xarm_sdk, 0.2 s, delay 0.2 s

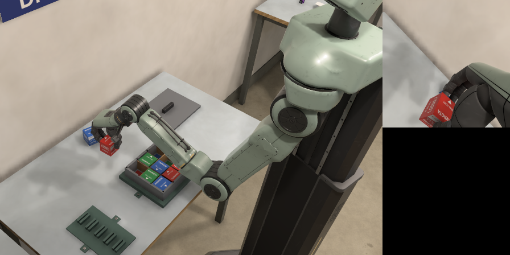R 283 -561 135, -12 -6 -99, 36 -93 1, 45, tips 19 22 149, 30 87 150, 8 87 150, -13 52 67. Base. Camera 755 363 1189, -50 -53 -69, -78 62 9
arm.set_servo_cartesian([283.5, -560.6, 134.9, 179.1, 7.9, 21.1])
arm.set_gripper_position(333)
arm.move_thumb(19.4, 22.4, 148.8)
arm.move_index(30.5, 86.7, 149.6)
arm.move_middle(8.3, 86.7, 149.6)
arm.move_ring(-13.4, 52.1, 67.2)
base.move(0.0, 0.0, 0.0)

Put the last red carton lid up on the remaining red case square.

arm.set_servo_cartesian([238.9, -477.7, 128.5, 180.0, 7.9, 16.4])
arm.set_gripper_position(226)
arm.move_thumb(20.4, 31.9, 146.7)
arm.move_index(29.9, 81.8, 149.2)
arm.move_middle(8.2, 81.7, 148.4)
arm.move_ring(-13.4, 52.3, 67.2)
base.move(0.1, 0.0, 0.0)
